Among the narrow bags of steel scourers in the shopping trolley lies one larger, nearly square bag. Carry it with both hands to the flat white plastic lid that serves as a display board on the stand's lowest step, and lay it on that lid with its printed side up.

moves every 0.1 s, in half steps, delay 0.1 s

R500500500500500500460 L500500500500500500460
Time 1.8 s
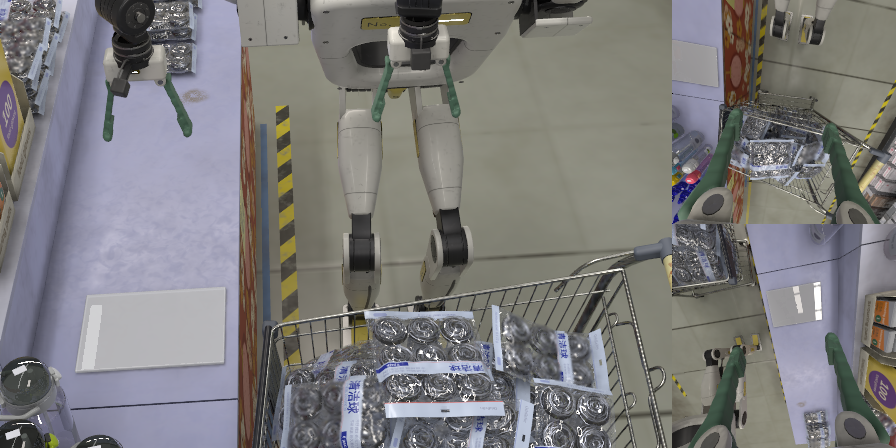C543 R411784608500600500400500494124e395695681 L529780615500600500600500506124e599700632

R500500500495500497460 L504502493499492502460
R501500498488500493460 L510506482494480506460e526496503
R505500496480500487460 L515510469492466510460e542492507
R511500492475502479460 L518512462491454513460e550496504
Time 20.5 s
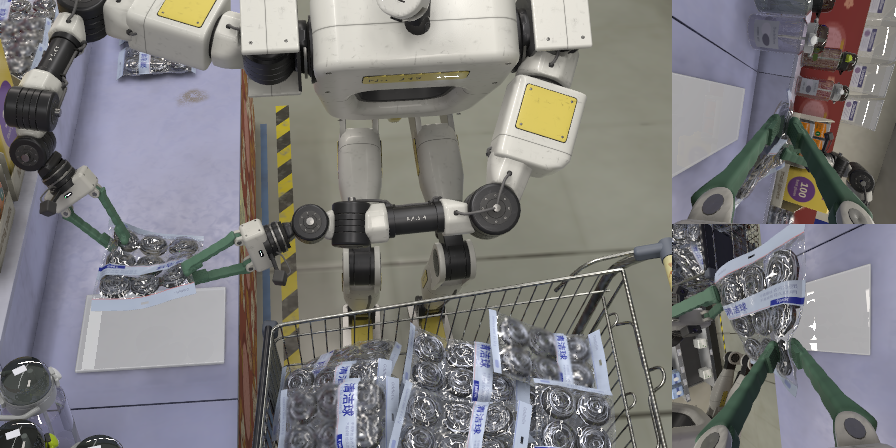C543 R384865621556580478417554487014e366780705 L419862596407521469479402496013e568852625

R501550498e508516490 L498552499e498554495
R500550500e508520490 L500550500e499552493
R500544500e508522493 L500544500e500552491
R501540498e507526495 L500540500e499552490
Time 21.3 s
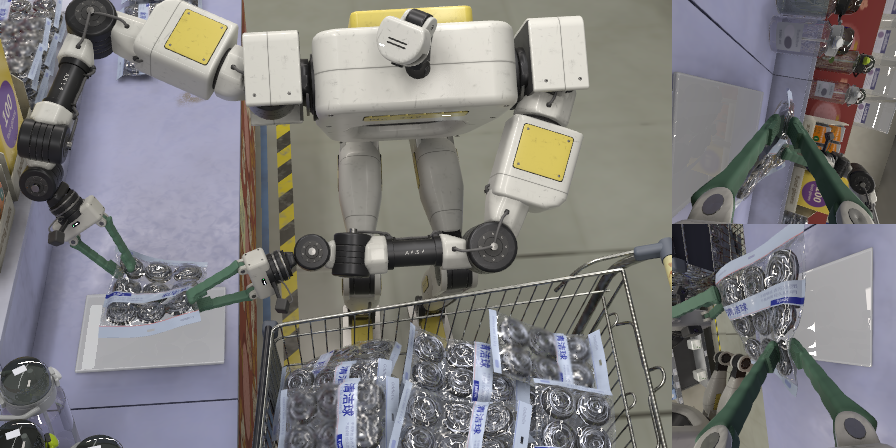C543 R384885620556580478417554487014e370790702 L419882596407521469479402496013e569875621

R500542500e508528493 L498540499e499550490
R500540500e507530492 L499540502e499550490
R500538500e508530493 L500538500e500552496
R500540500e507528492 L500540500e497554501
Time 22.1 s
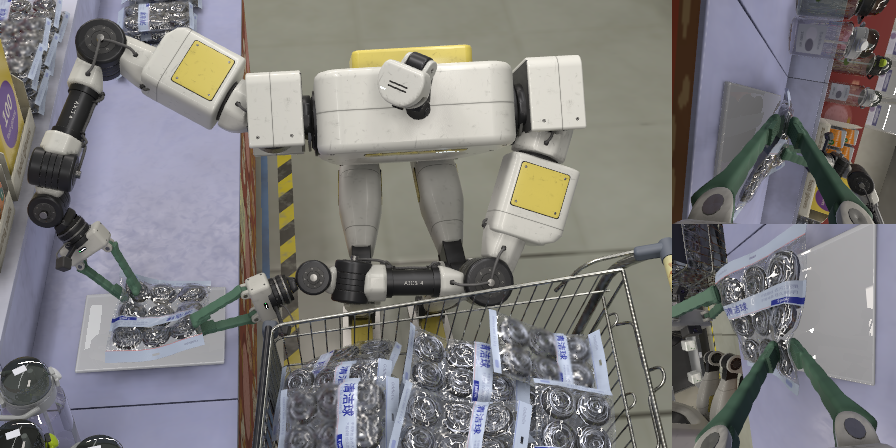C543 R384902620556580478417554487014e372800699 L419899596407521469479402496013e568894619

R502530501e506518494 L499530502e500532496
R502522501e506510494 L499520502e497524496
R500512500e505502496 L499510502e498512499
Re501498498 Le500502500
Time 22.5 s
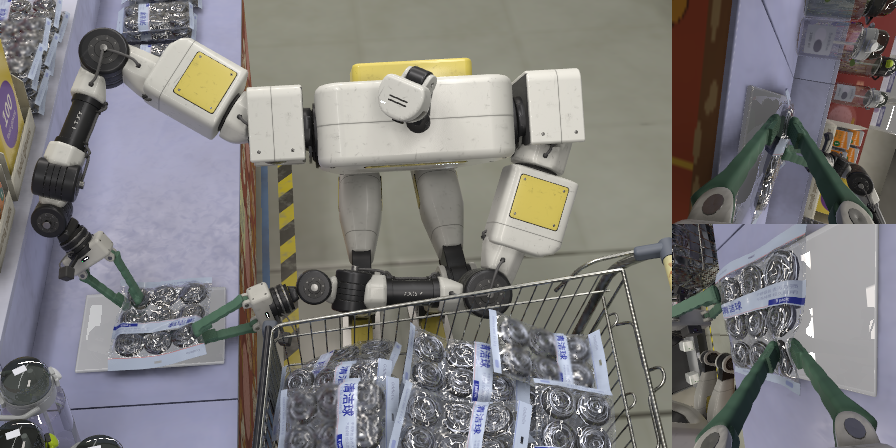C543 R384908621556580478417554487014e374803697 L419905596407521469479402496013e568901618

hold
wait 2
R503502499
hold
hold
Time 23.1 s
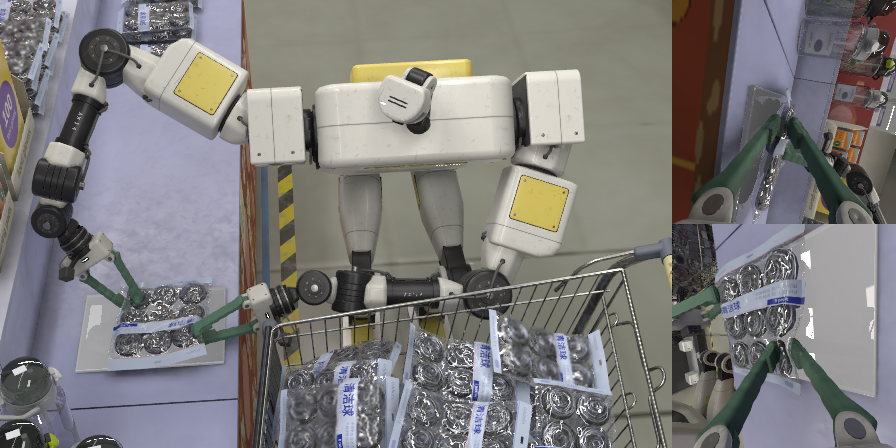C543 R384908621556580478417554487014e374803697 L419905596407521469479402496013e568901618

hold
hold
hold
L500502500500498500514
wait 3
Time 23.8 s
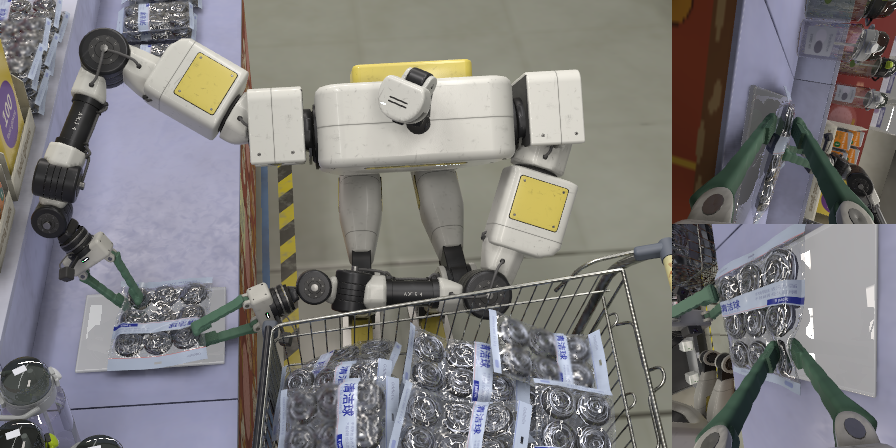C543 R384908621556580478417554487014e374803697 L419905596407521468479402496027e568901619

L502500501500502500504
L518498505
R501502498500500500516 L535496510500500500505
L555492516
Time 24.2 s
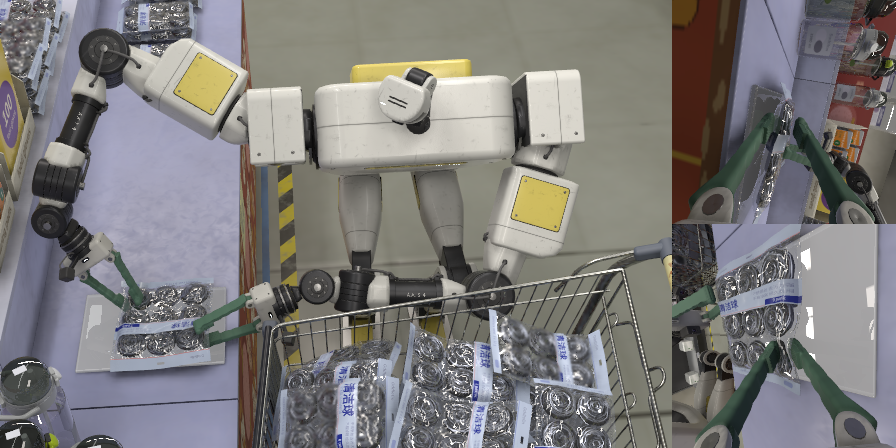C543 R384908621556580478417555487014e374803697 L422905597407521469479402496033e570901618

R500502500500500500520 L567488519500500500508
R497500501 L565478519
R493500501499502502509 L556468519500500500507
R486494501 L542454516e533492481
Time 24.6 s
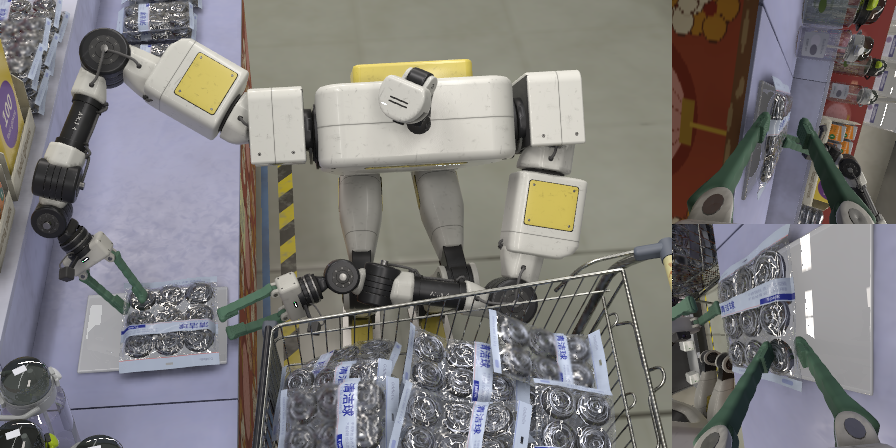C543 R384908621556579477417555487038e374803697 L436900601407521469479402496050e584905616

R475486504500500500508 L531440510
R470466504 L519434508
R471444507500500500504 L512436507
R476422510 L508438507
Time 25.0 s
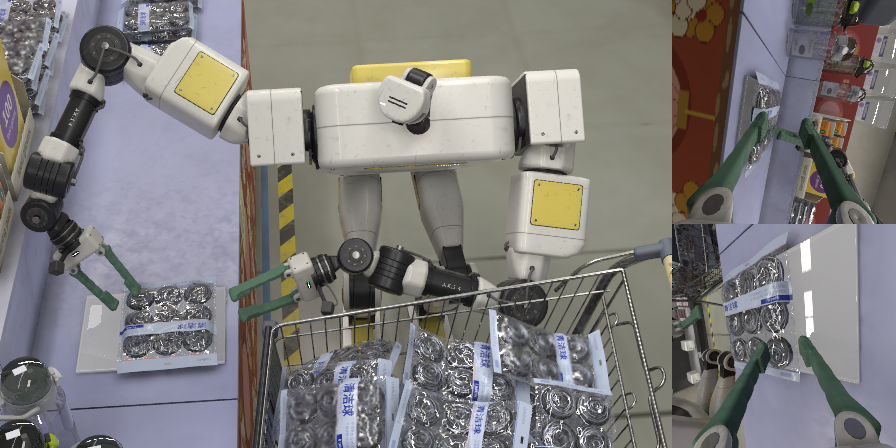C543 R378901622556579477417555487050e375799697 L441887603407521469479402496050e585902612

R483412511 L505444503
R491418509 L504454502
R496436507 L502468501
R499464502 L502484501
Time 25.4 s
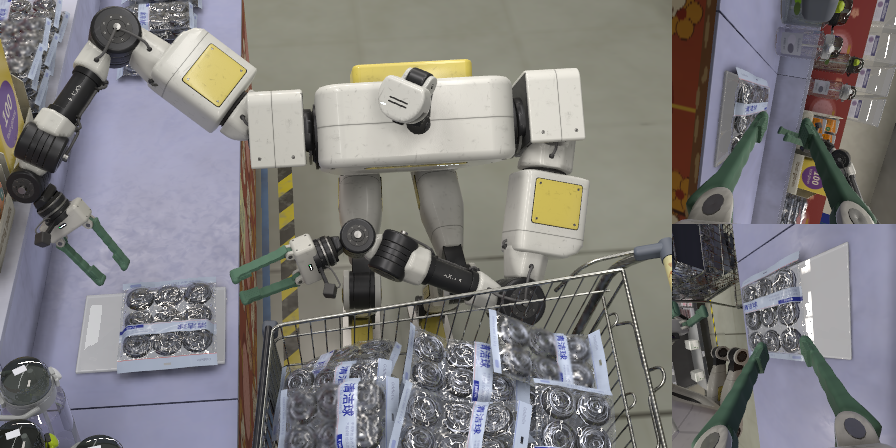C543 R376884624556580477417554487050e381790699 L442877604407521469479402496050e583899610

R500488500
hold
hold
hold
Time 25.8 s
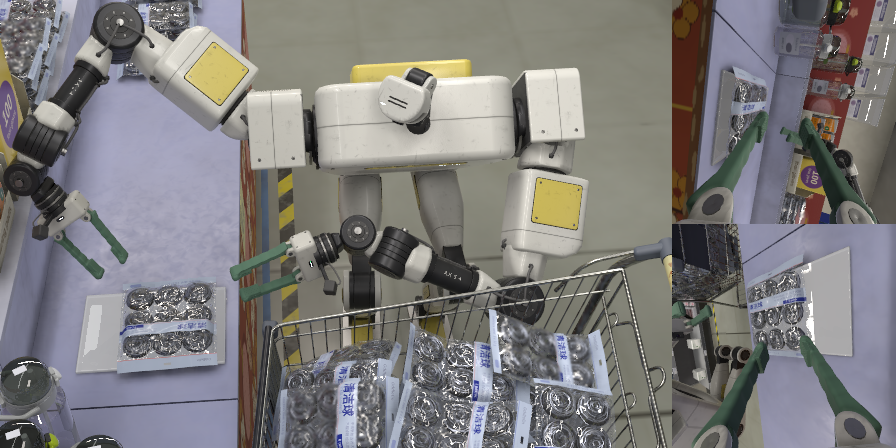C543 R376882624556580477417555487050e381789699 L442877604407521469479402496050e583898610

hold
hold
hold
hold
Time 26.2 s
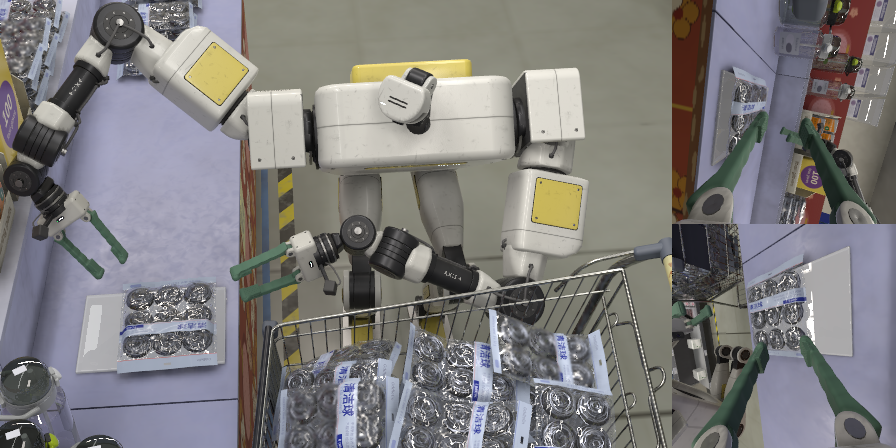C543 R376882624556580477417555487050e381789699 L442877604407521469479402496050e583898610

hold
hold
hold
hold
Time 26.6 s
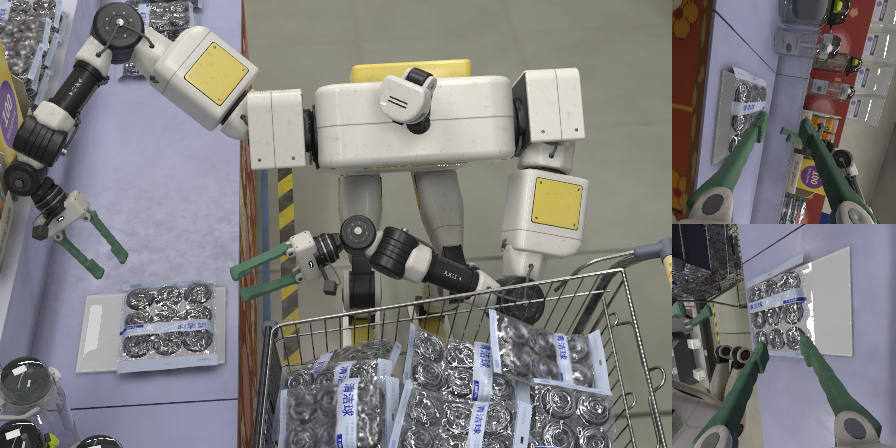C543 R376882624556580477417555487050e381789699 L442877604407521469479402496050e583898610

done
